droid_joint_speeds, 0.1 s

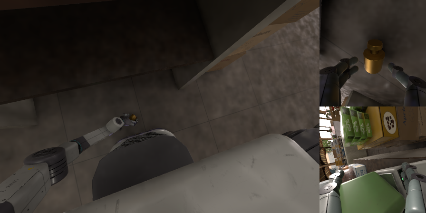R joints 164 81 -62 96 -100 108 19, 540 -506 1179, 81 -17 -56, -54 12 -83, 126, tips 0 -75 145, 12 74 147, -12 74 147. L joints 47 13 -101 38 -53 3 16, 370 31 54, 8 -42 -90, 79 58 -20, 67, tips 0 43 146, 12 -41 146, -12 -41 147. Torso joints 9. Camera 326 -25 1062, 8 -19 -98, -27 -95 16

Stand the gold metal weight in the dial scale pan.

[0.00, 0.00, 0.00, 0.00, 0.00, 0.00, 0.00, 0.00, 0.000, 0.000, 0.000, 0.000, 0.000, 0.000, 0.000, 0.000, 0.000, -0.32, -0.41, 0.87, -0.66, 0.20, 0.26, -1.08, 0.41, 0.000, 0.000, 0.000, 0.000, -0.010, 0.000, 0.000, 0.000, 0.000, 0.000]
